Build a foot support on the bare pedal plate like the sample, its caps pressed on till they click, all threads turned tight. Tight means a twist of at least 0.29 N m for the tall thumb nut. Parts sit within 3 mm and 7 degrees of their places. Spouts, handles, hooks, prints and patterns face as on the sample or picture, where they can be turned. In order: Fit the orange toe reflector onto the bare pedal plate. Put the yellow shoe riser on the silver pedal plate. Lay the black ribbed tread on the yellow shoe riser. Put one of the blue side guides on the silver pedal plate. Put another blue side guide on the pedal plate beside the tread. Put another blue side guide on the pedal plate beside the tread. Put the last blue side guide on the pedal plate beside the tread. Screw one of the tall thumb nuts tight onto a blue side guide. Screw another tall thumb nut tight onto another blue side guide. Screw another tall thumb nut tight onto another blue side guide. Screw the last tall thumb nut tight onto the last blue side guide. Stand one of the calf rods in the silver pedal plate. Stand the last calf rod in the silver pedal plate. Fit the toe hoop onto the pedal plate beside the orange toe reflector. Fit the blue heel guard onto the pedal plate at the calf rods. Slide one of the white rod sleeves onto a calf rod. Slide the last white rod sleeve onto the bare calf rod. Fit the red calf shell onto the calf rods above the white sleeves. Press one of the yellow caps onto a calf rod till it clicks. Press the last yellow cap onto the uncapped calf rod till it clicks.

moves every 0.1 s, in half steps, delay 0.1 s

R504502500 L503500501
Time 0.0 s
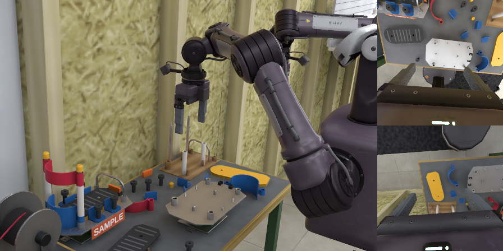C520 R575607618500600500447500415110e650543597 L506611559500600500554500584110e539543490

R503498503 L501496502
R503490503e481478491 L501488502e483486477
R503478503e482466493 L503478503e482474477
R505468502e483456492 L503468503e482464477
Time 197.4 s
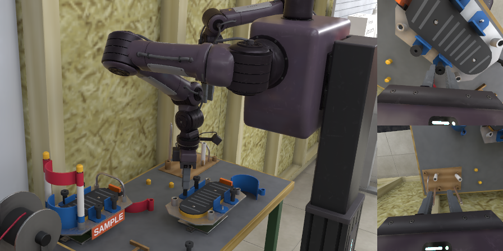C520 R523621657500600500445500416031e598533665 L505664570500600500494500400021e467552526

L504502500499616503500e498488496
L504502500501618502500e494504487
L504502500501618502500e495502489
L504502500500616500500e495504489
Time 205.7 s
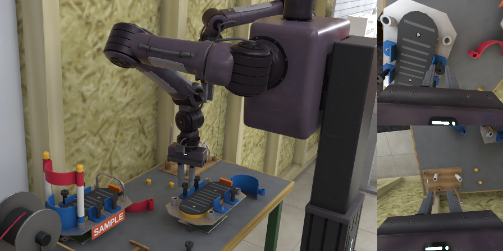C520 R523621657500600500445500416031e598533665 L505664570500600500411500547021e469548528

L505500502500616500500e495504489
L505500502500616500500
L505500502500616500500
L505500502500608500500
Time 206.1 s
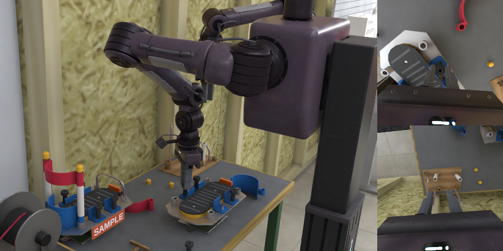C520 R523621657500600500445500416031e598533665 L505664570500600500491500600021e470545530

L505500502500568500500
L505500502500524500500
hold
hold
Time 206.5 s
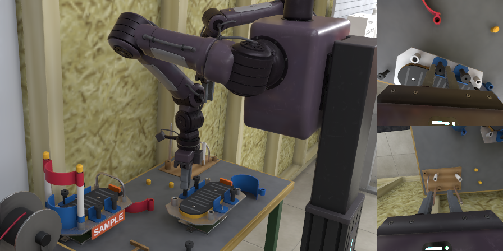C520 R523621657500600500445500416031e598533665 L505664570500600500532500595021e471543532

L505500502500498500510
L505500502500498500509
hold
hold
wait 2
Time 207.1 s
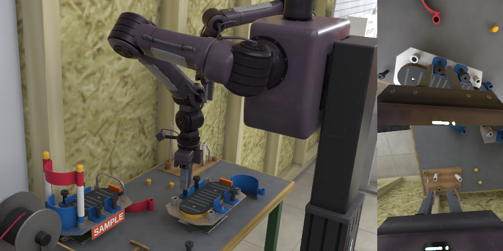C520 R523621657500600500445500416031e598533665 L505664570500600500532500595030e471543532

L502502499498490501500
L502502499500450500500
L504502500501408502500
L504502498500388500500
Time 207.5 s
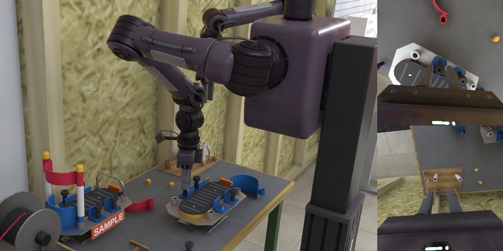C520 R523621657500600500445500416031e598533665 L505664570500600500507500600030e470544531

L503500501500382500500
L503500501500382500500
L504502500499384503500
L504502498499384503500
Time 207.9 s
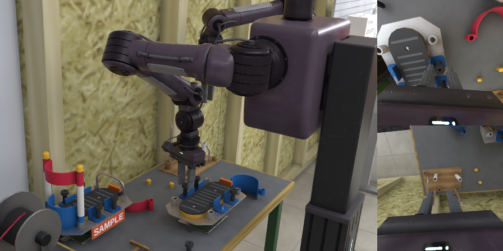C520 R523621657500600500445500416031e598533665 L505664570500600500427500568030e467552525

L504502500500384500500
L504502500500384500500
L502500499501384502500e492524471
L504500498501384502500
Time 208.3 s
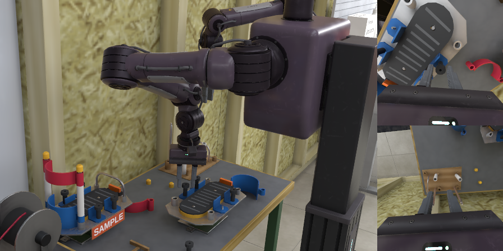C520 R523621657500600500445500416031e598533665 L505664570500600500401500487030e466560521

L504500500500384500500
L505502502500384500500
L503502501501382502500
L504502500501382502500e498508486
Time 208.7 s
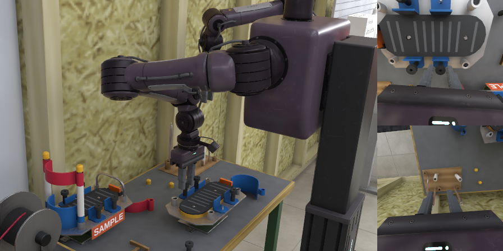C520 R523621657500600500445500416031e598533665 L505664570499600500457500410030e466568517

L504500500500384500500e498498490
L503500503500384500500e495494489
L504502500500384500500e495494489
L504500500500384500500
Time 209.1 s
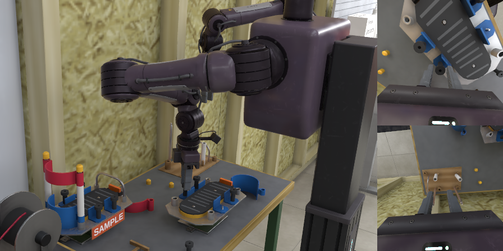C520 R523621657500600500445500416031e598533665 L505664570499600500533500406030e466567518

L504500500500384500500e497500488
L504502500500382500500
L503500503500384500500e498498490
L504502498500384500500e498496490
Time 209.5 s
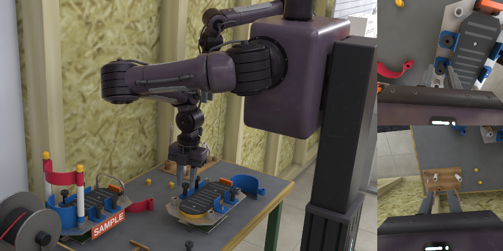C520 R523621657500600500445500416031e598533665 L506664570500600500594500466030e466568517

L503500501500384500500e498504486
L504500500500382500500e496500486
L503500501500390500470
L504500500500434500500
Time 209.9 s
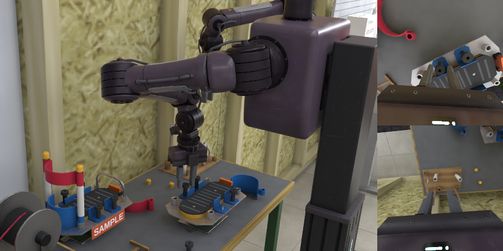C520 R523621657500600500445500416031e598533665 L505664570500600500586500550030e466568517

L504502498498478501500
hold
L505502502500500500500
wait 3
L505502502500550500500e496486495
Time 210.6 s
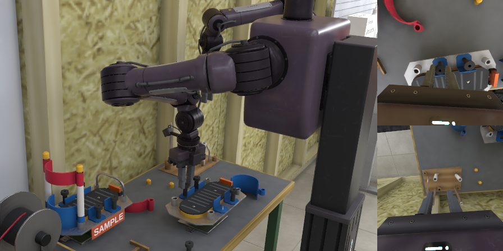C520 R523621657500600500445500416031e598533665 L505664570500600500575500566021e467569517

L505502502500598500500
L505502502500614500500e494468502
L505502502500616500500
L505502502498618501500
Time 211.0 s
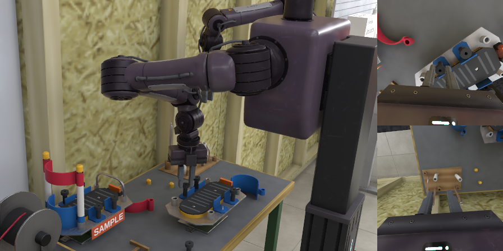C520 R523621657500600500445500416031e598533665 L505664570500600500599500514021e466565519

L505502502498618501500
L505502502498616501500e499468509
L505502502498616501500
L505502502498618501500
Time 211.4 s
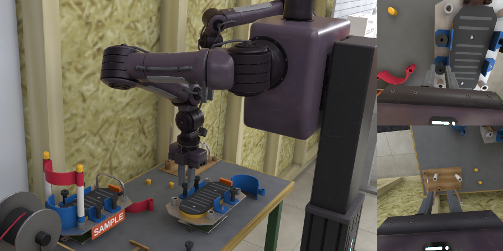C520 R523621657500600500445500416031e598533665 L505664570500600500574500432021e466559522

L505502502498618501500e503466512
L505502502498618501500
L505502502498616501500
L505502502498616501500e501486502
